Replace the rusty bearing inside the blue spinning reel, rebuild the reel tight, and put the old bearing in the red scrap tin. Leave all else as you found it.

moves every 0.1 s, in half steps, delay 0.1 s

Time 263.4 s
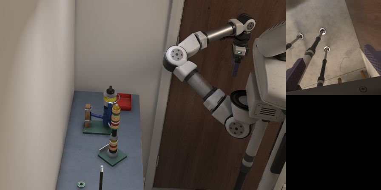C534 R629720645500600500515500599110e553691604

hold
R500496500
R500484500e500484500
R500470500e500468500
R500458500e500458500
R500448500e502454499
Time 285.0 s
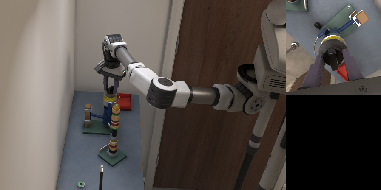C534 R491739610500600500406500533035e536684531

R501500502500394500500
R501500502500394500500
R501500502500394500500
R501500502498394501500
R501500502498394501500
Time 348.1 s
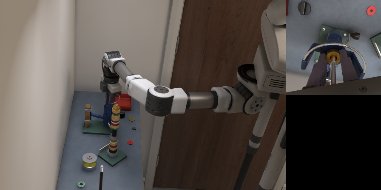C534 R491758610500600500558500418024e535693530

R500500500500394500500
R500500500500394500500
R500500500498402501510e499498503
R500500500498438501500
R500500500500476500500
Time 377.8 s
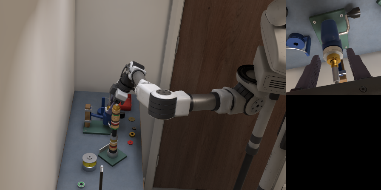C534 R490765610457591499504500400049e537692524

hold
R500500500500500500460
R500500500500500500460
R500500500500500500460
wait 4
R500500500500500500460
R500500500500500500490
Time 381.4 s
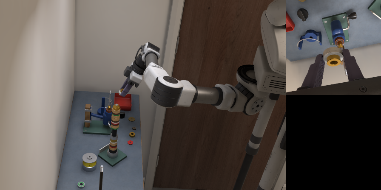C534 R505746614457590498503500400035e539680526

R513588505
R505588502
R502588499
R502588499
R500582500
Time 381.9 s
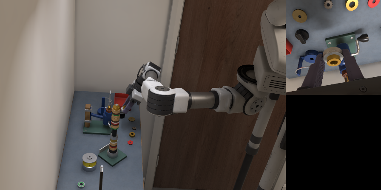C534 R508769615458591498504500400035e536693528

R500574500
R502554499500502500500
R500534500
R500516500
hold
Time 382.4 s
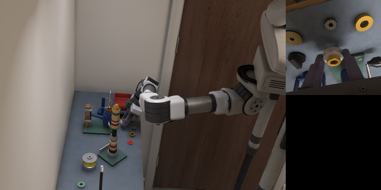C534 R508786615457590499503500400035e535703530

hold
hold
R500510500
R500520500
R500520500
R499512498500500500514
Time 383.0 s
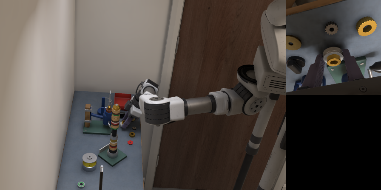C534 R508789615458591499503500400035e535705531

R500506500
hold
hold
hold
hold
R500478500
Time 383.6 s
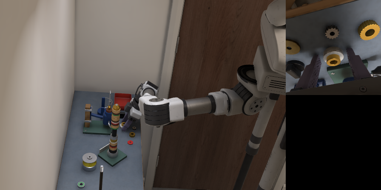C534 R508791615458591499503500400049e535706531

R500452500500500500493
R497416499
R497392499
R490378498
R482376495
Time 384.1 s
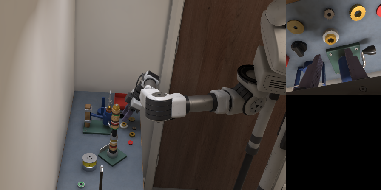C534 R508775615457590499503500400042e535696529

R469380491
R455386486
R443392483500498500500
R438404481
R447438483
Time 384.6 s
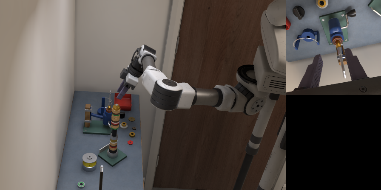C534 R499743612458591499503500400042e539680524

R463480489
R481532494
R493574499
R500600500
R503602501
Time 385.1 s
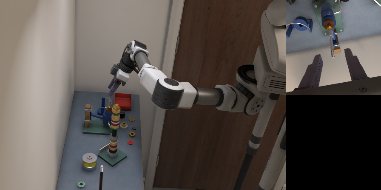C534 R490740610458591499503500400042e539681523

R503576501
R500544500
R499520498500500500500
hold
hold
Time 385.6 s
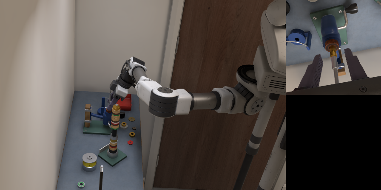C534 R490760610458591499503500400042e537690524

hold
R503512501
R503524501
R501526502
R500520500
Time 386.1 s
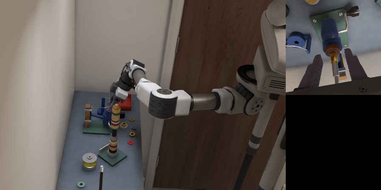C534 R490763610458591498503500400042e537691524

R500512500
hold
hold
R502500499500500500460
R502500499500500500460
R500500500500500500460
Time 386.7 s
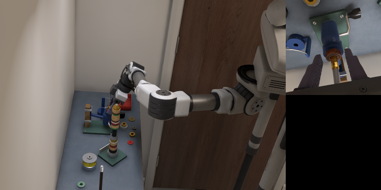C534 R490765610458591499503500400042e537693525

hold
R500500500500500500464
hold
hold
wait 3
R500482500
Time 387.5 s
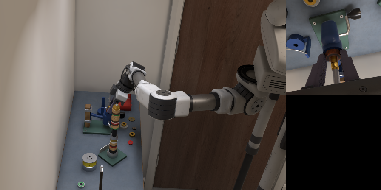C534 R490765610457591499503500400027e537693524

R500462500
R498444501
R498434501
R498428501
R500428500
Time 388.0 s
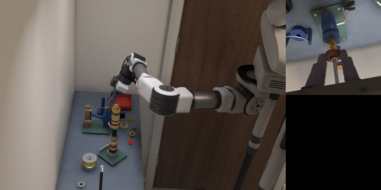C534 R490752610457590499503500400027e538687524

R499428498
R498428501
R498426501
R501432502
R503452512
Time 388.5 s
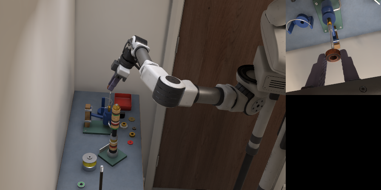C534 R490733610458591499503500400027e540678523

R507478528
R515512553
R521544572
R524564582
R524574582
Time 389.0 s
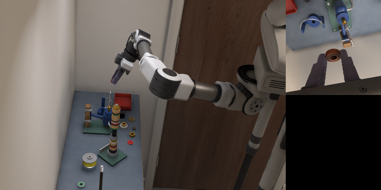C534 R494734622458591498503500400027e537676532

R523578580
R522580578
R524582577
R523582575
R522584574
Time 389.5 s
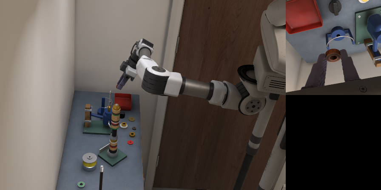C534 R500756644458591498503500400027e532687553

R522584569
R519580562
R515572550
R510554531
R503532512
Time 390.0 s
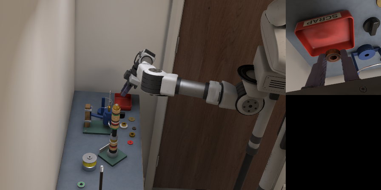C534 R505777660458591498504500400027e532700572

R500512500
hold
hold
hold
R500520500
R500538500
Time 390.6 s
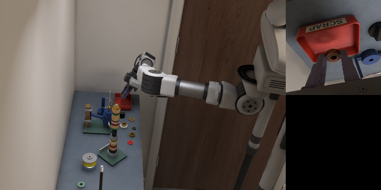C534 R506780660458591499503500400027e532702574

R500546500
R500540500
R501528502
R501514502500502500515
hold
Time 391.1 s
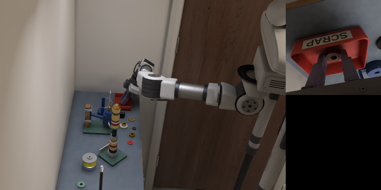C534 R505789661458591499504500400027e533708575

hold
hold
hold
hold
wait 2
R500482500
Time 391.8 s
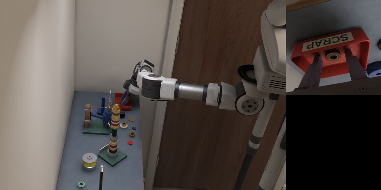C534 R505790661458591499503500400042e533708575

R499460498500500500503
R498430492
R497408484
R493398463
R493402444
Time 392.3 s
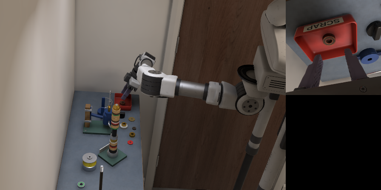C534 R505776659458591499503500400042e532701571

R489408427e500434427
R489416418e505438420
R489422412e511448412
R487426409499498498500e515458408
R487430404e523460405
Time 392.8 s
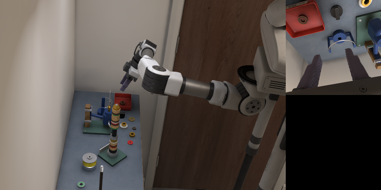C534 R503752640457590499502500400045e532685550

R486434402
R485436401
R486438398
R485442396
R485446396500500500500
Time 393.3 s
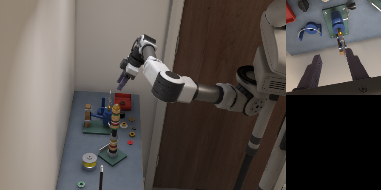C534 R499734613458591499503500400045e541675525

R485448396
R486450393
R486452393
R485454392
R484456390
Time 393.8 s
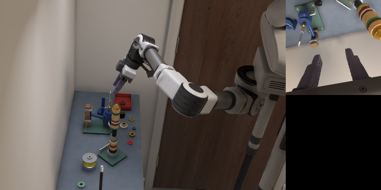C534 R495720585458591499503500400045e556670502

R485460387
R485464387e560514444
R485470387
R484478385
R485488387
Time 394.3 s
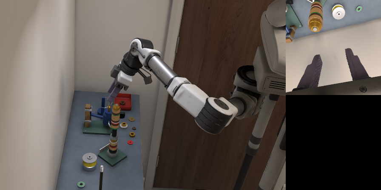C534 R491710554458591499503500400045e573672486

R488508406
R490528429
R494534461
R497528486
R500516500
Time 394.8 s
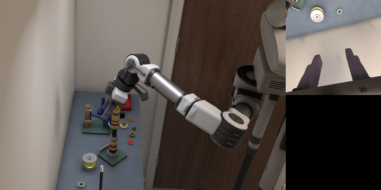C534 R488712532458591499503500400045e583678478

R501506502
hold
hold
R494516496
R487536491
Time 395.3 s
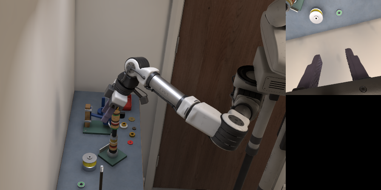C534 R488715532458591498503499400045e583679478

R480568485
R473598480
R467616478
R467620478
R470622479
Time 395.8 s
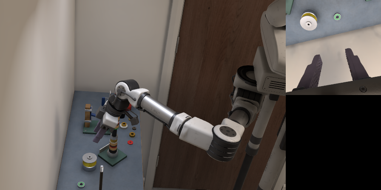C534 R481738527458591498503500400045e581689477

R470622479
R471622481
R471620481
R473616482
R477606485
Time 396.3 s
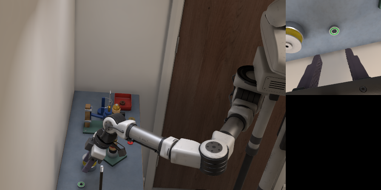C534 R472771522458591498503500400045e577707479

R486576489
R496544495
R500518500
hold
hold
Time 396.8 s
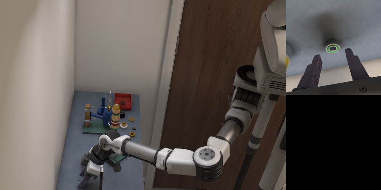C534 R470785520458591498503500400045e575716481

R499512498
R499524498
R500528500
R500522500
hold
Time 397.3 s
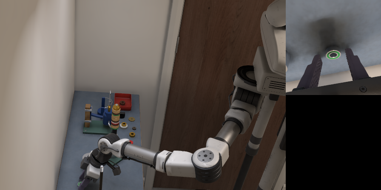C534 R470790520458591498503500400045e575718482

R500502500
R500500500500500500460
R500500500500500500460
R500500500500500500460
hold
R500500500500500500460
R500500500500500500472
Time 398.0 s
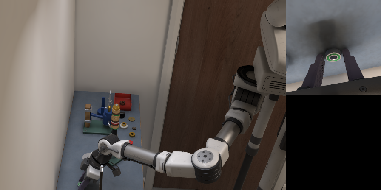C534 R470791520458591498503500400028e575719482

hold
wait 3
R500482500
R500460500
R499428503
R501400511
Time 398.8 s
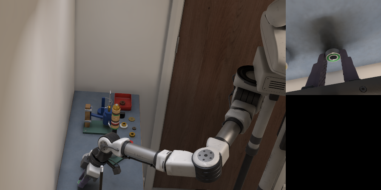C534 R470787520457590498503500400026e575717481

R503384521
R507382532
R508386545
R513392558
R515402573
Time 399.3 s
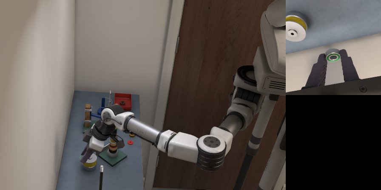C534 R471758527457591498503500400026e574701480

R517412585
R520424597
R522438605
R523452611
R525462617
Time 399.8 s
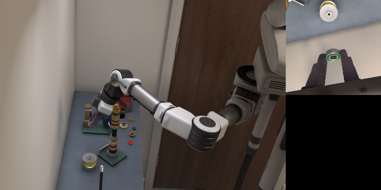C534 R477735551458591498503499400026e565688487

R526472618
R527480620
R526490623e443490570
R526498623
R527508620
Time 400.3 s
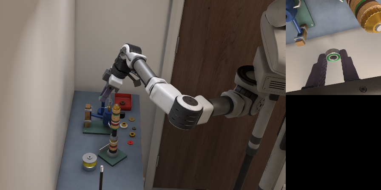C534 R484728583458591498503499400026e551681503

R526516614
R519522591
R513526558
R507526528
R502522508
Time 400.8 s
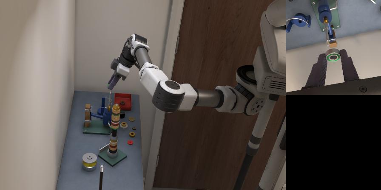C534 R490733609458591498503499400026e540681522

R500512500
hold
hold
R502518499
R502538499
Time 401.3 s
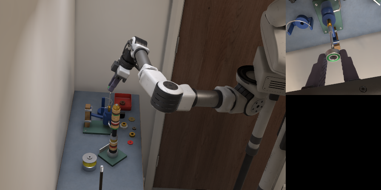C534 R490736610458591498503500400026e539683523

R500550500
R500550500
R500546500
R500540500
R500530500
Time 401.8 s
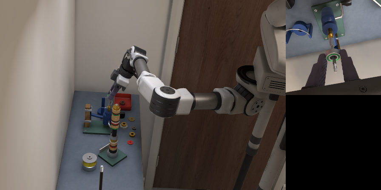C534 R491748610458591499503500400026e538689523

R500522500
R500512500
hold
hold
R500522500
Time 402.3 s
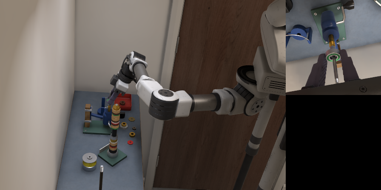C534 R490753610458591499503500400026e538691523

R500546500
R500556500
R500552500
R500534500
R500516500500500500519
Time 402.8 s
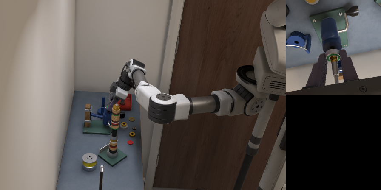C534 R490763610458591498503500400025e537696523

R500504500
hold
hold
hold
R500500500
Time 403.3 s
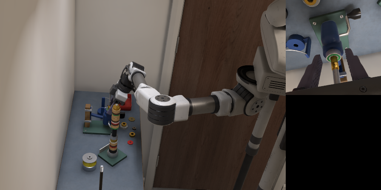C534 R490765610458591498503500400044e537698524

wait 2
R500480500
R500456500
R500432500
R500420500
R498412501
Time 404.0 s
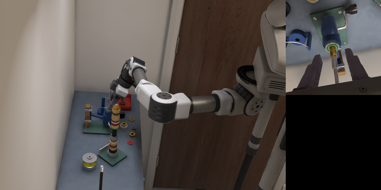C534 R490757610458591498503500400044e538693523

R498412501500500500505
R500416500
R505426502
R518462505
R531506509
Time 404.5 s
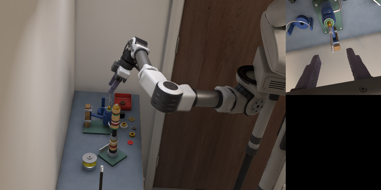C534 R491734610458591499503500400049e539682523

R543552515
R551586518
R553604517
R547610515
R538614510
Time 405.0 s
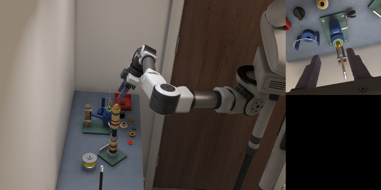C534 R502749613458591498503500400049e538688524

R529616508
R515612504
R505600502
R502570499
R502540499
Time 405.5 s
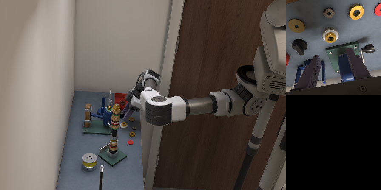C534 R508779615458591498503500400049e535703528

R500516500
hold
hold
R499516498
R499532498
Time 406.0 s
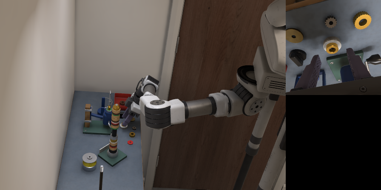C534 R508784615458591498503500400049e535706529

R500534500
R500526500
hold
R500504500
hold
